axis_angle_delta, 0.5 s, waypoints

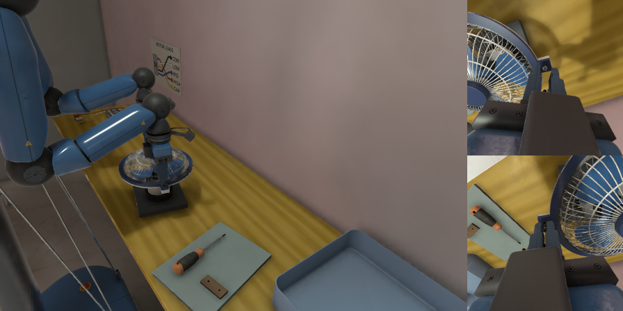R 348 -212 191, 0 0 -100, 23 97 0, 8. L 416 49 191, -1 0 -100, 65 76 -1, 17. Base. Camera 43 -947 718, 53 68 -50, 80 -59 5

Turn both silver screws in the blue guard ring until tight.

right position: 0.2 -0.1 -0.6; gripper: 0.5
left position: 0.0 0.0 -0.7
base: 0.0 0.0 0.0
